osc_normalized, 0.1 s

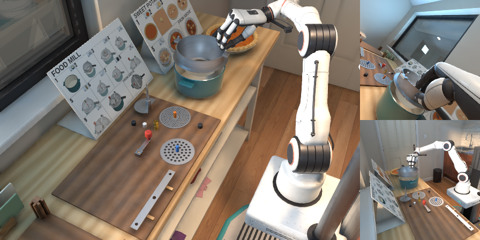R 507 -344 182, 44 42 -79, 56 56 61, 0, tips 22 59 175, 34 78 178, 9 78 178, -15 61 79, -31 59 72. Camera 67 851 999, 34 -63 -70, -88 -47 -1

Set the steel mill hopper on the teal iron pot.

[0.002, 0.003, -0.023, -0.009, 0.005, -0.007, 1.00, 0.000, 0.000, 0.000, 0.000, 0.000, 0.000, 0.000, 0.000, 0.000, 0.000, 0.000, 0.000, 0.000, 0.000, 0.000]
